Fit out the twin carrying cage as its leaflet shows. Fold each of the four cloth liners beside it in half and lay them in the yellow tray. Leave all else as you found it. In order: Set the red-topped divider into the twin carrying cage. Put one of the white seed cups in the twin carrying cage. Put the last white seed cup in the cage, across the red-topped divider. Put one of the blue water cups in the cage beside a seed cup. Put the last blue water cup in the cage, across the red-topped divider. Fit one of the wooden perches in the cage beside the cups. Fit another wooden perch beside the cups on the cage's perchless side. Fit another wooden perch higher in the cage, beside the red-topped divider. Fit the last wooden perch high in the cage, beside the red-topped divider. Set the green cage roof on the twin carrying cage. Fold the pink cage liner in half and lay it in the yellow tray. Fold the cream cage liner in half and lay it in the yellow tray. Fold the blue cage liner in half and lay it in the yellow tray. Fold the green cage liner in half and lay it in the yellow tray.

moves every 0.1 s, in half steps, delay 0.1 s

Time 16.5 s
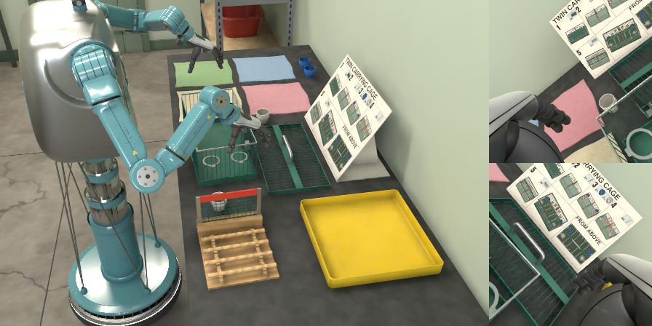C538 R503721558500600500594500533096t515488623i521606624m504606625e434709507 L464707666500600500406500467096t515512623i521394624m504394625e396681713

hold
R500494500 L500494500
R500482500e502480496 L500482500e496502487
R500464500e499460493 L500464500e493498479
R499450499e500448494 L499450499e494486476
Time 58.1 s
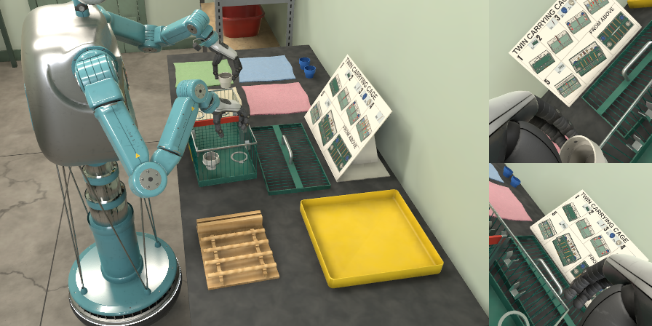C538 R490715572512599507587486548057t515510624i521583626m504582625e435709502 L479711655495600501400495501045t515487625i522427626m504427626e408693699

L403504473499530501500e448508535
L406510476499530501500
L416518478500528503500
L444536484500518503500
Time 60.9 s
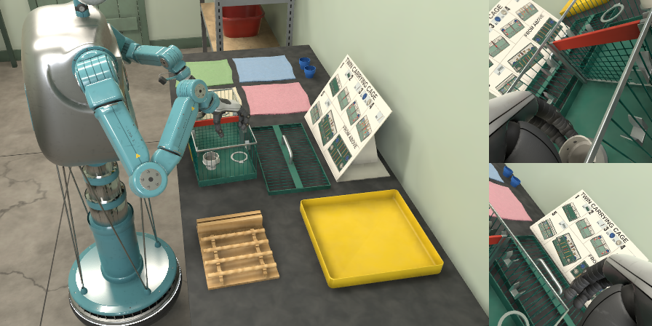C538 R490715572512599507587486548057t515510624i521583626m504582625e435709502 L456743649495600502403495525045t515487624i521427625m504427625e381706703

hold
Lt500493500i500504500m500502500
Lt501500500i500500501m500501500
Lt500501500i500499500m500499500
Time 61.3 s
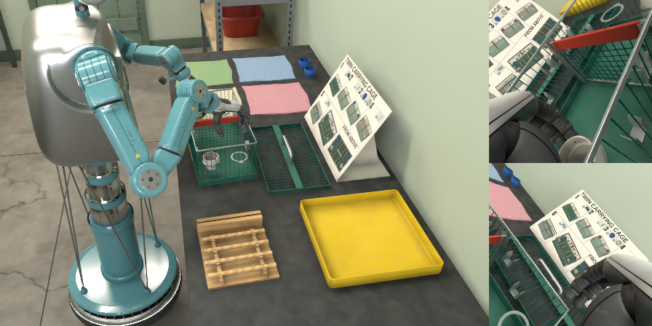C538 R490715572512599507587486548057t515510624i521583626m504582625e435709502 L456743649495600502403495525046t515488625i521426626m504427625e381706703

Lt500501500i500498500m500498500
Lt500502500m500497500
Lt500503500i500497500m500497500
Lt500504500i500493500m500492500
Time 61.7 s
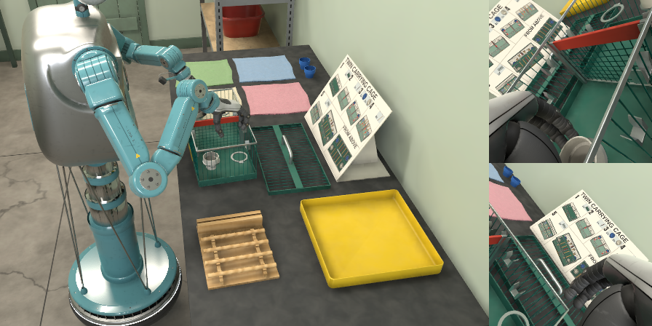C538 R490715572512599507587486548057t515510624i521583626m504582625e435709502 L456743649495600502403495525051t515490625i521424626m504424625e381706703

Lt500501500i500493500
Lt500499500
hold
Lt500498500
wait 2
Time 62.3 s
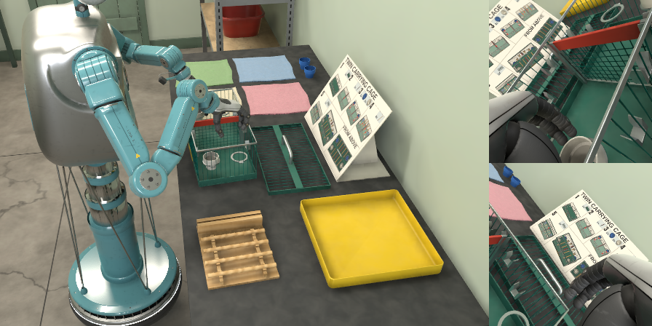C538 R490715572512599507587486548057t515510624i521583626m504582625e435709502 L456743649495600502403495525058t515490625i521417626m504417625e381706703

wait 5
L500490500
L500476500
L500454500
L500436500
L501424499
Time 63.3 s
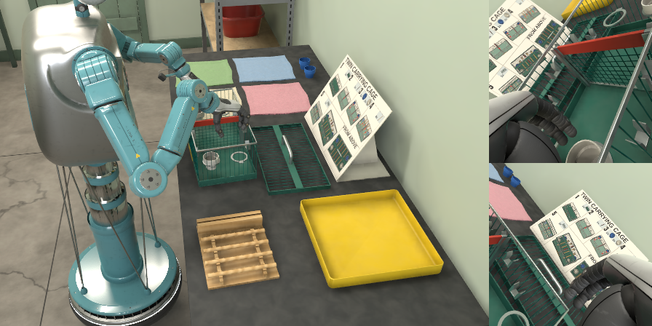C538 R490715572512599507587486548057t515510624i521583626m504582625e435709502 L456736649495600502403495525058t515490625i521417626m504417625e384704704

L503420500
L507420507500494497500
L514424517500486494500
L522440529502476490500
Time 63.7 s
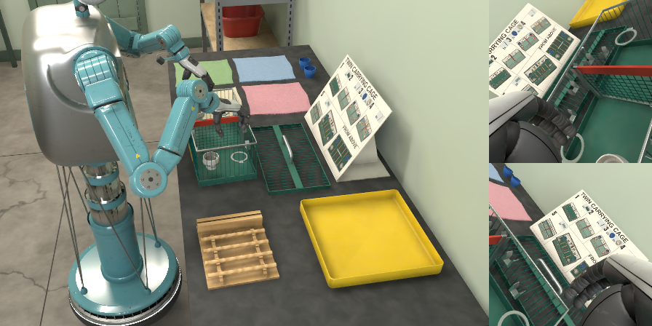C538 R490715572512599507587486548057t515510624i521583626m504582625e435709502 L457720650497600502403497522058t515490625i521417626m504417625e391699705

L529458536502468487500
L534468542500466486500
L534472542502466484500
L534472542502466484500
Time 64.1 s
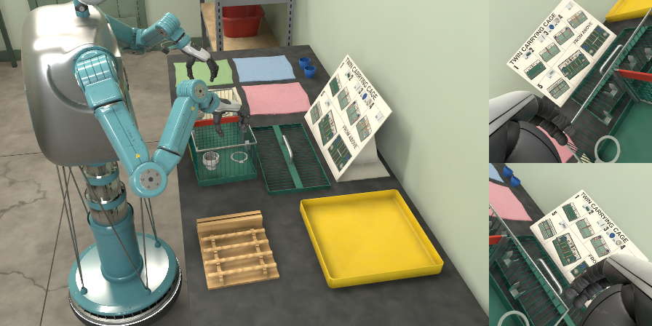C538 R490715572512599507587486548057t515510624i521583626m504582625e435709502 L464711658506600502400506501058t515490625i521417626m504417625e393698706

L534472539502464484500
L533472540502464484500
L533474540502466484500
L529478536502470487500
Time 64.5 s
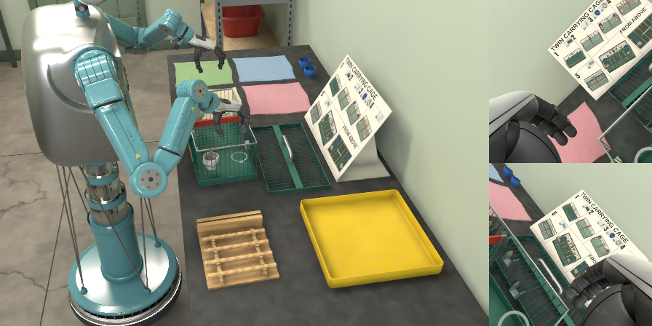C538 R490715572512599507587486548057t515510624i521583626m504582625e435709502 L471705667515599506405517475058t515490625i521417626m504417625e396697704

L525480529502474487500
L519484520502482490500
L512490513502488496500
L506496506501494499500
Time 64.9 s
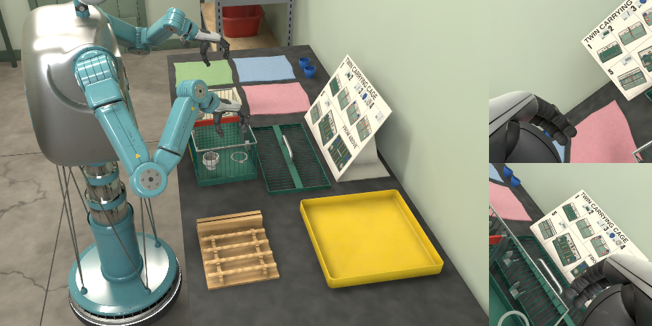C538 R490715572512599507587486548057t515510624i521583626m504582625e435709502 L476701672522597510411524460058t515490625i521417626m504417625e399697703

L501500501
hold
hold
B500502498
B499508492
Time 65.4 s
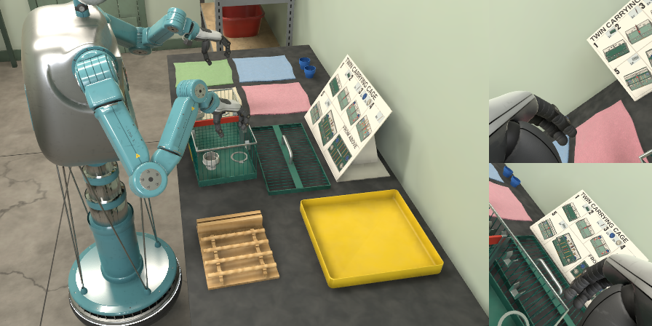C538 R490715572512599507587486548057t515510624i521583626m504582625e435709502 L476701673522597511412524459058t515490625i521417626m504417625e399697703

B499516484
R499498501499500499500 B498525476
B498533468
B498541460
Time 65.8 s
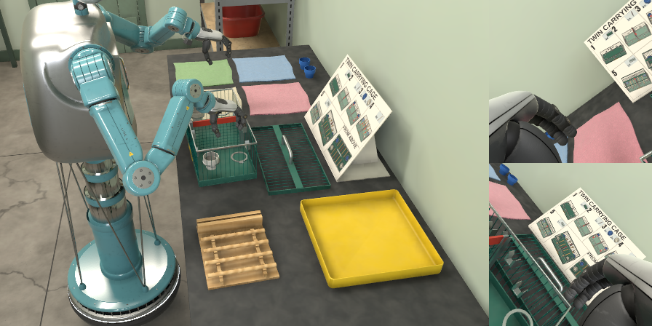C538 R486714573513599506589486543057t515510624i521583626m504582625e425709507 L478701674522597510410524464058t515490625i521417626m504417625e403697710

B497547453
R500500503 B497553448
B498559443
B498563438
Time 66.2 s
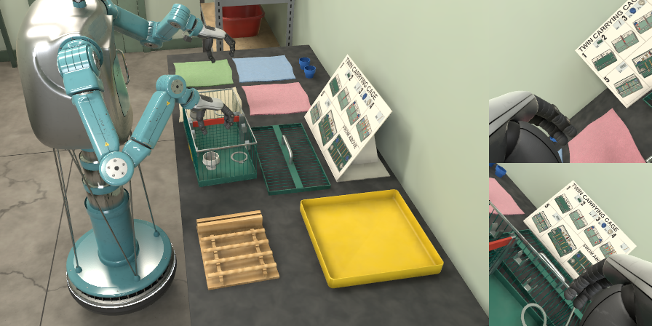C538 R474714576514599505594486530057t515510624i521583626m504582625e403709521 L481701678524597506406524477058t515490625i521417626m504417625e413697725

B498566434
B498568432
B498570431
B498570431
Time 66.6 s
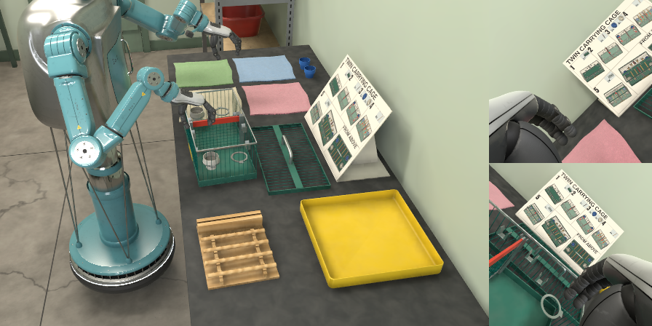C538 R459714584514599502598486510057t515510624i521583626m504582625e379709544 L486701682524597502403524497058t515490625i521417626m504417625e430697742

B498569432
B498567434
B497564437
B497560441
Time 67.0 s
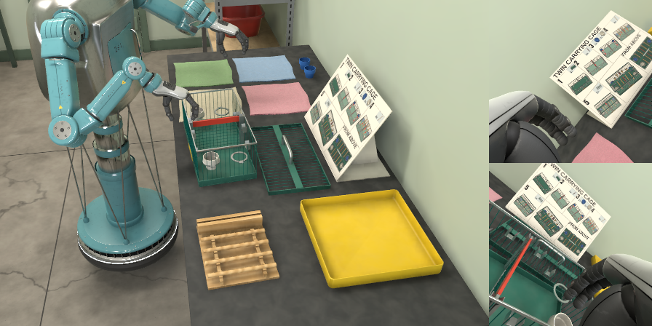C538 R446714595514599499598486490057t515510624i521583626m504582625e359709572 L493701685524597496404524517058t515490625i521417626m504417625e449697755

L500500500 B498555446
B498550451
B498543457
B498535465
